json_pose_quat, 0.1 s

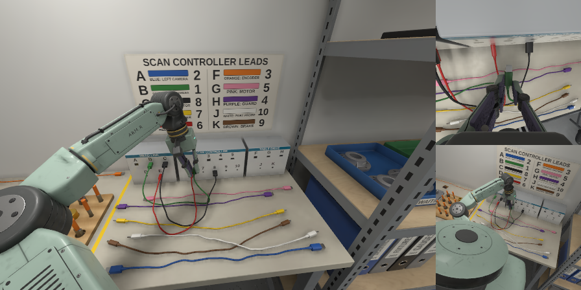R 740 24 114, 1 -23 -97, -9 -97 23, 14. Base. Camera 246 -10 490, 86 -10 -49, -11 -99 0
{"arm": {"position": [0.740, 0.024, 0.114], "rotation": [0.115, 0.992, -0.044, 0.010], "gripper": 0.014}, "base": [0.000, 0.000, 0.000]}

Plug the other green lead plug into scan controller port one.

{"arm": {"position": [0.748, 0.057, 0.117], "rotation": [0.132, 0.991, 0.012, 0.015], "gripper": 0.000}}
